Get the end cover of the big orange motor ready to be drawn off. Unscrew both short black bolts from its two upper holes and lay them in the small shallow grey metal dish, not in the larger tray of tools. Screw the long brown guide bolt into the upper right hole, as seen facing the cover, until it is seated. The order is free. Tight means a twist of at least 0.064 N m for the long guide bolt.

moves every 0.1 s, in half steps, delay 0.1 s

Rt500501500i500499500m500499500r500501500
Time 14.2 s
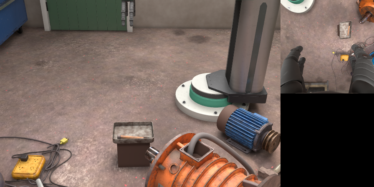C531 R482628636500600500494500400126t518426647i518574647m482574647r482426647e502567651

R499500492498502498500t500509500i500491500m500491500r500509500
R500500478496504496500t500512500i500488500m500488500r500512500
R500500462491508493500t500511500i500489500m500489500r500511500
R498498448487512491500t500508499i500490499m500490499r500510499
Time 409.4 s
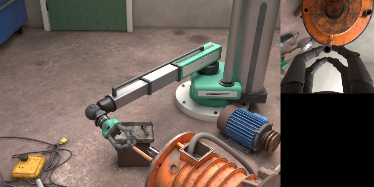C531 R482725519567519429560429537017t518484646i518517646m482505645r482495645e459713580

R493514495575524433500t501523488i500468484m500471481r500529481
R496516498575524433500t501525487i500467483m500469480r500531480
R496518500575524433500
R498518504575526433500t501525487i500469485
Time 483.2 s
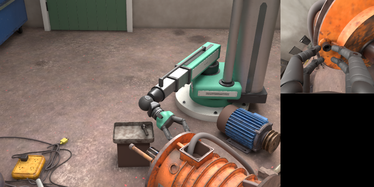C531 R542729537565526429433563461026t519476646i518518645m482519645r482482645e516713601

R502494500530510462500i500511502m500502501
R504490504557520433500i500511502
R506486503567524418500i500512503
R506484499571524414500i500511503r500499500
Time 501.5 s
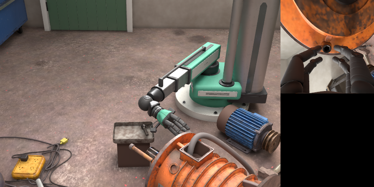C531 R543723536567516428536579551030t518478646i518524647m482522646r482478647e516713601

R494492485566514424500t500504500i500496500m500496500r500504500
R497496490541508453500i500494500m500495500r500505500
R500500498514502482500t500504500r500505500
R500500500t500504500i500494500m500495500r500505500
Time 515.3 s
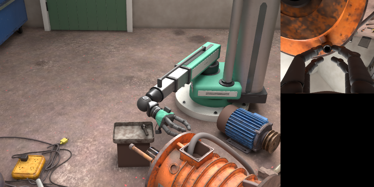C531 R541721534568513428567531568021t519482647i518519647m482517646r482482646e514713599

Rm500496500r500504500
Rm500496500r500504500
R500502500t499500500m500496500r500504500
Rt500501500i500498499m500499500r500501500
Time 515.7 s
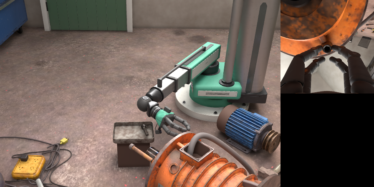C531 R542721534568513428567531568022t519481646i518519647m482513646r482487646e514713599

Rt500510496i500485494m500488494r500512494
Rt500518493i500475489m500478489r500521489
R500500500495498507500t500518492i500474488m500478488r500521488
R505504506470494536500t500518492i500474487m500482490r500518490
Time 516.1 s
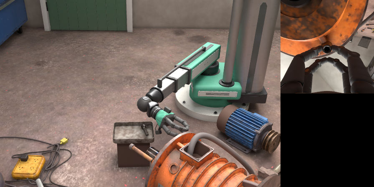C531 R542721534568513428566532568018t518483646i518516646m482505643r482494643e514713599

R507506509443488565500t500520491i500471485m500480488r500521488
R509510511432484578500i500471485m500479488
R507512509431482582500t499521490i500469484m500477486r500523487
R505514508429480584500t499522489i500468482m500476485r500524486
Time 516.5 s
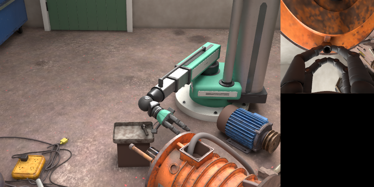C531 R543723536567516428532582548016t519484646i518516646m482505643r482495643e516713601

R503516508431478586500i500467482
R501518506431478586500t499521490
R498518502431476584500i500466481
R494518501431474582500
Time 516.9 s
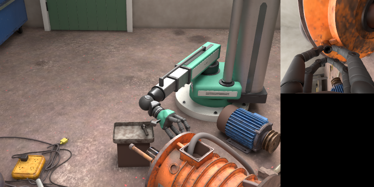C531 R543726537566522428468595499016t519485645i518517646m482505643r482495643e516713602

R492516499436474578500t499515494i500473487m500481490r500518490
R496512498461484549500t500505498i500490497m500493497r500507497
R500506498488494517500t500499500i500501500m500501500r500499500
Rt500498500i500502500m500502500r500498500
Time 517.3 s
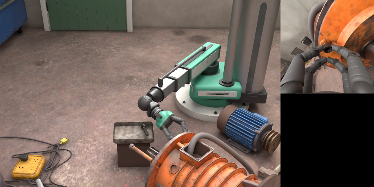C531 R542728537566525429434565461017t519485645i518517647m482505644r482494643e515713601

R500504500t500497500i500503500m500503500r500497500
Rt500497500i500503500m500503500r500497500
Ri500503500
R500502498t500498500i500504500
Rt500501500
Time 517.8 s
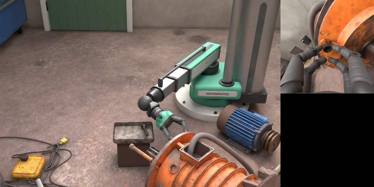C531 R542729537566526430434564461023t519480645i518519646m482509644r482490643e515713601

Rt500503500i500505500
Ri500506501
Ri500507501
hold
Ri500507501
Rt499502499i500507501
Ri500508502
hold
Rt500502499i500508502
Ri500509502
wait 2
R502496500530512464500i500509502
R506490503559524431500i500510502
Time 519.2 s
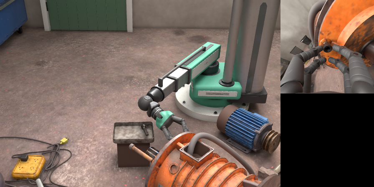C531 R542728537566525430436568464022t519482644i518521646m482510644r482490644e515713601

R506488501567526418500t501502500
R506486497569524416500
R502484496571522414500i500503501
R499484494571520414500t500504499i500495499
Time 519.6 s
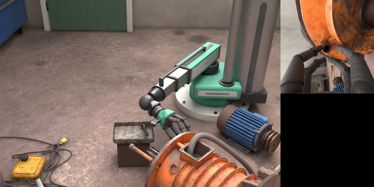C531 R543725538567520428487598516033t519481645i518530648m482510644r482490644e516713602

R497486492571520416500i500493499
R495486492571518416500t500504499
R493490491573518415500i500496499
R493492489568516422500t499499501i500495499m500502503r500498503
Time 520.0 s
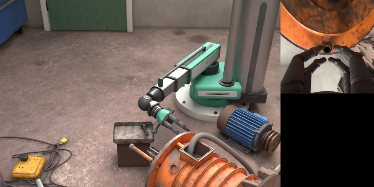C531 R542722536568515428548565559026t519482645i518524647m482510644r482490644e515713601

R495494492541508451500t499497501i500494499m500501503r500499503
R500498498514502482500t499496501m500500502
R500500500i500495500r500502501
Ri500496500
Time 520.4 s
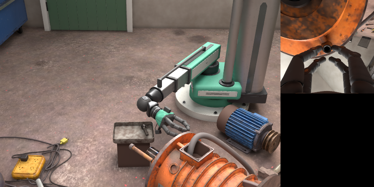C531 R541721535568513428566531568023t518479646i518518646m482511647r482488646e514713599

Ri500499500
Rt500506499i500492497m500492497r500508497
Rt500514495i500480491m500480490r500519490
Rt500522491i500469484m500470482r500529482
Rt500521490i500467482m500471481r500528481
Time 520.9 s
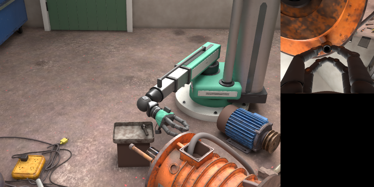C531 R541721535568513428566531568017t518483645i518516646m482505644r482494645e514713599

R500502500495498507500t500521490i500466481m500471481r500529481
R504504504470494536500m500472482r500529482
R509508509443488565500
R509512509430484580500
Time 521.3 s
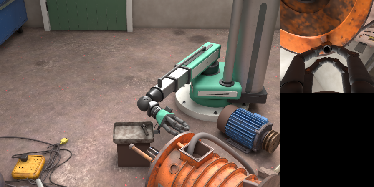C531 R542722535568514428557553563016t519484645i518515646m482504644r482495644e515713600

R507514507429482584500
R505516508429480584500
R501518506431478584500
R498518502431476584500
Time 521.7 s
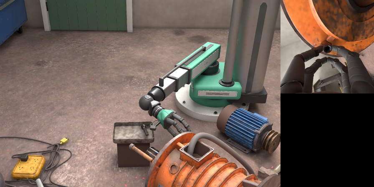C531 R543724537567519428500597525016t519485644i518516647m482505644r482495644e516713602

R496518500431476584500t499516494i500467482m500475485r500526485
R492518497431474584500t499517493i500466480m500473483r500527483
R491516495436476578500t500514495i500471486m500478488r500523487
R494510497461484549500t500505498i500490496m500492496r500508496
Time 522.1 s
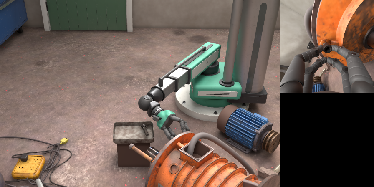C531 R542728537567524429443577472016t519485644i518517647m482505644r482495645e516713601

R498506498486494518500t500500499i500501500m500501500r500499500
Rt500498500i500502500m500502500r500498500
Rt500498500i500503500m500503500r500497500
Rt500497500i500504500m500503500r500497500
Rt500497500r500497500
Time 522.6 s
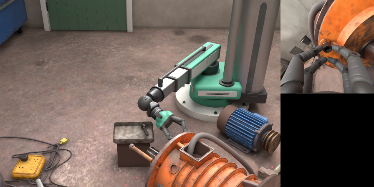C531 R541729537566526430434564461022t519482645i518519647m482508645r482492645e515713601

Ri500504500m500502500
Rt500500499i500505501
R500500498t500503500i500505501
R500500498505502493500t500505500i500506501
R504494502530512464500t500504500i500507501
R508490503555522433500
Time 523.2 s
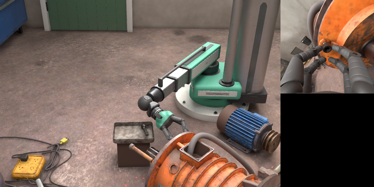C531 R542728537566525429437569465022t519482645i518520646m482510645r482489645e515713601

R508488501568524420500t500503499i500507501
R506486499569524416500t500503499i500506501
R502484496569524416500t500504499i500501500
R497484494569522416500i500497500
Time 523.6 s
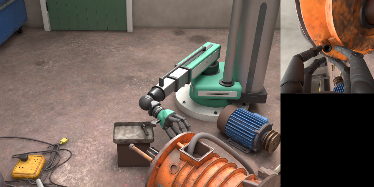C531 R543725538567520428487598516029t519481645i518526647m482510645r482489645e516713602

R497486494571520416500t500505499
R495488492571518416500t500505499
R493490489571516416500t500505498
R493492489568514422500t500498501i500494500m500500502r500501502
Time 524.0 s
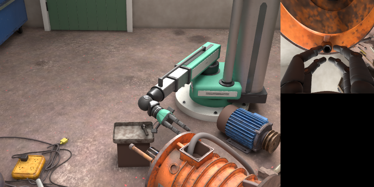C531 R542722536567515428548565558026t519482645i518523647m482510645r482489645e515713601

R495494494543508451500t500496502i500493500
R498498498516502484500i500493499r500501501
R500498500i500493499
Rt500503499i500495498m500497498r500504498
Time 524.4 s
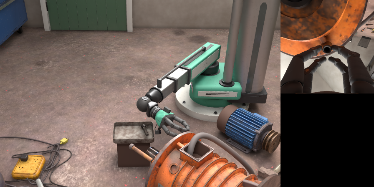C531 R541721535568513428566531568023t519479647i518518647m482510647r482490647e514713599

Rt500511496i500484493m500486493r500515493
Rt500519492i500473486m500475486r500526486
Rt500523489i500465480m500470481r500530481
R500502500494500505500
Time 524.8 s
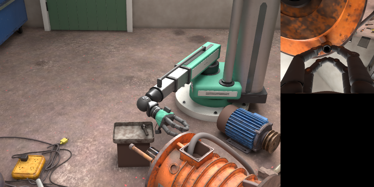C531 R541721535568514428566531568017t519483645i518516646m482506644r482495644e514713599

R502504504470494534500
R507508509441488567500
R507512509431484582500
R505514509429482584500
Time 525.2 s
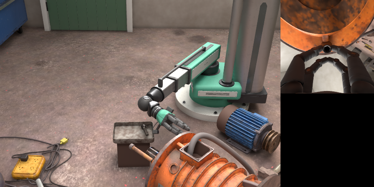C531 R543722536567515428546568557016t519484645i518516646m482505644r482496644e515713601

R503516508431480584500
R501518506431480586500
R496518502431478586500t499520491i500464479
R494518501431476584500
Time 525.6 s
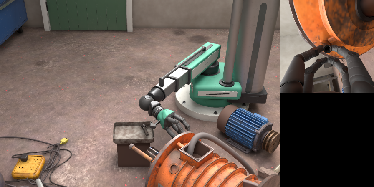C531 R543725537567520428484598512016t520484644i518517647m482505644r482496644e516713602

R492516499433474584500
R490514497436476578500t499514494i500471485m500478487r500522487
R494510497461484549500t500505498i500490496m500492496r500508496
R498504498486494518500t500499500i500501500m500501500r500499500
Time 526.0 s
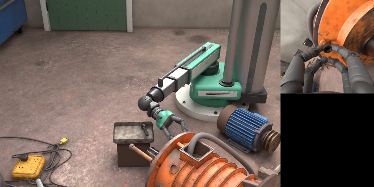C531 R542728537567525429436568463016t519484644i518517647m482505644r482495644e515713601

R500502500498500504500t500498500i500502500m500502500r500498500
R500502500t500497500i500503500m500503500r500497500
Rt500497500i500504500m500503500r500497500
Rt500494501m500511501r500488501
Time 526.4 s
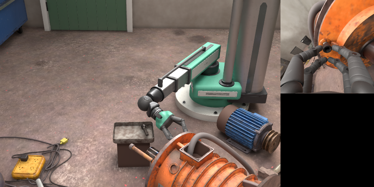C531 R541729537566525429434564461022t519481645i518519647m482508644r482493645e515713601

Rt499494502i500505500m500512502r500487502
Rt499497502i500505500
Rt499501501m500506501r500494501
R500500500506502495500t500503500i500505500r500497500
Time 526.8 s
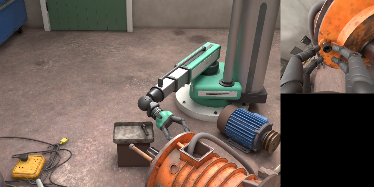C531 R541729537566525429434564461028t518475647i518520646m482520646r482481646e515713601

R504494502528512467500i500506501r500498500
R508490501555522435500t500501500m500501500
R508486501568524420500i500506501
R506484499569524416500
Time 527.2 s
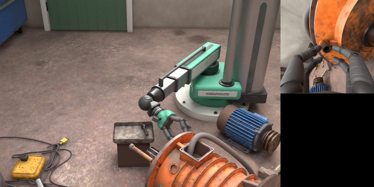C531 R542727538566523429457590489028t518478646i518522646m482522646r482478646e516713602

R504482498569522416500i500502501
R502484496569520416500i500498500
R497486494569518416500i500497500
R495486492571518418500i500497500
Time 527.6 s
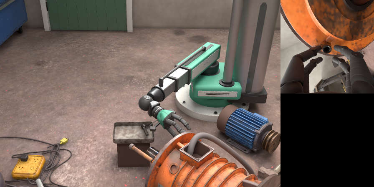C531 R543724537567517428521589541031t518478647i518525647m482522646r482478646e516713602

R491488491571516418500
R491490491566514424500t500504500i500496500m500496500r500504500
R493494495541510453500t500505500i500495500
R498498498516504484500t500505500i500494500m500496500r500504500
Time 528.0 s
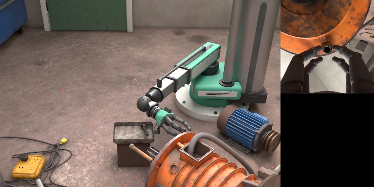C531 R541721535568513428565535568026t518480647i518521647m482520646r482480646e514713600

Rt500505500i500495500m500496500r500505500
Rt500500499i500499500m500496500
Rt500500499m500496500r500505500
Rm500496500r500505500
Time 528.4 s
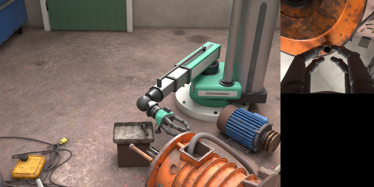C531 R541721535568514428566531568021t518482647i518519647m482516646r482485646e514713600

Rm500496500r500505500
Ri500497499m500499500r500501500
Rt500510497i500484494m500488495r500512495
Rt500519492i500472487m500476487r500524487
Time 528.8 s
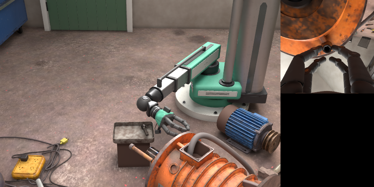C531 R541721535568514428566531568021t518481646i518518647m482512646r482489646e514713600

Rt500524488i500465480m500469481r500530480
R500502500494498505500i500466481m500475484r500525484
R505504506468494534500t500524488i500465480m500474484r500525484
R507508509441488567500t500523489i500465481
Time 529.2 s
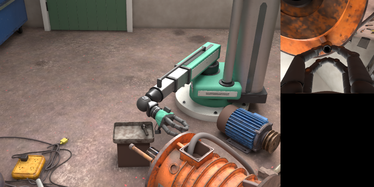C531 R541721535568513428564537567016t519484645i518516646m482506643r482496643e514713600

R509512509430484580500
R507514509431482584500
R503516508431480584500
R501518506431480584500
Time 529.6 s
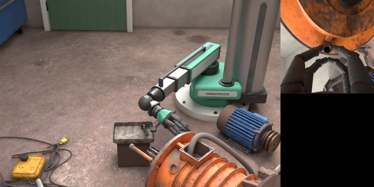C531 R543723537567517428517591537017t519484645i518517647m482505643r482496643e516713602

R498518502431478586500
R496518500433476586500i500463479m500475485
R492518499433474584500
R490516497436476578500t499517493i500470485m500480489r500519489
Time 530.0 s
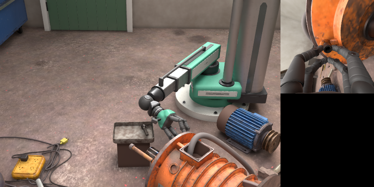C531 R542727538567523429454588485017t519485645i518518647m482505643r482496643e516713602

R494510497459484547500t500505498i500489496m500493497r500507497
R498506498486494516500t500499500i500501500m500501500r500499500
Rt500498500i500502500m500502500r500498500
Rt500497500i500503500m500503500r500497500
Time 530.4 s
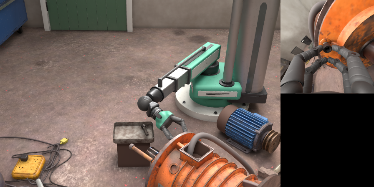C531 R541728537567525430434564461021t519482645i518519648m482507644r482494644e515713601

Rt500497500i500504500m500503500r500497500
Rt500497500m500503500r500497500
Ri500504500
Rt500501500i500504500
Rt500503500i500505500
hold
Ri500506501
Ri500506501
Ri500507501
Rt500501499
hold
Rt500502499i500507502
Ri500508502
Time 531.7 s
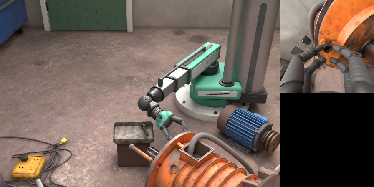C531 R541729537566525430434564461024t519482645i518522647m482511644r482490644e515713601

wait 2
R502496500530512466500i500508502
R506490501559522431500t499501500
R508486499569526418500i500509502
R508486497571524416500
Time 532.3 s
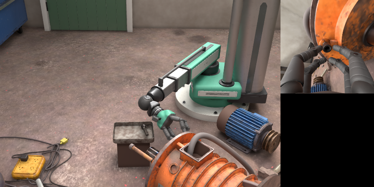C531 R542727538567523429457590488026t519481645i518524648m482511644r482490644e516713602

R504484496571522416500
R499484494569522416500t501503499i500497499
R497484494571520416500i500494499
R495486492571518416500
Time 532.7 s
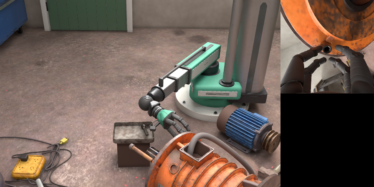C531 R543724537567517428521589540032t519481645i518528648m482511644r482490644e516713602

R491488491571516418500t500503499i500496499
R491490491568514424500t499498501i500493499m500502503r500498503
R495496494543508453500t499497501i500492499m500501503r500499503
hold
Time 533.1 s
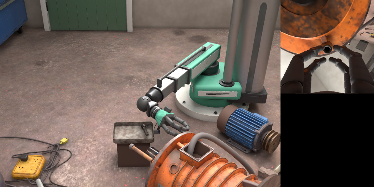C531 R541721535568513428565535568025t519481645i518522647m482512645r482489645e514713600

Rt500498501i500494500m500497501r500502501
R500498500500500500500t500501500i500496499m500497499r500503499
Rt500510497i500485494m500487494r500513494
Rt500519493i500474487m500476487r500524487
Rt500523489i500466480m500471481r500529481
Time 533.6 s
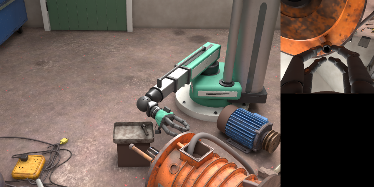C531 R541721535568513428566531568021t518480646i518517647m482508645r482492645e514713600

R498500500495500507500t500521490m500474483r500526483
R502504504470494536500t500522490i500465481m500473483r500528483
R507508509443488567500r500527483
R507512511430484580500
